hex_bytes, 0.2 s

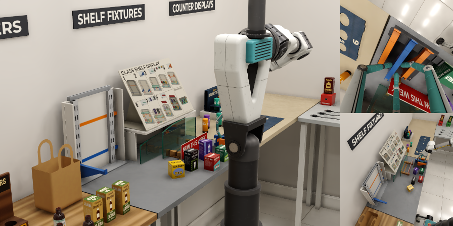R 263 781 2357, -23 96 15, -54 1 -84, 28, tips 0 -21 199, 17 11 199, -18 10 199. Base. Camera 837, 0 27 96, 100 1 0

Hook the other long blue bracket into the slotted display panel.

7FE7FF809800800800D67800800800800800800800800800800800800
